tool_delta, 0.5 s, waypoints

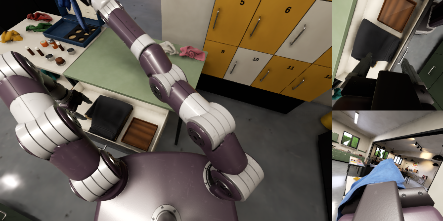R -304 172 629, -65 -35 67, 74 -50 45, 7. L -418 676 391, 25 97 5, -8 7 -99, 85. Base. Head 0 60. Camera 969, 0 87 50, 100 0 0

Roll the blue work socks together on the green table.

R353379409514510508501 L500500499 B500500500
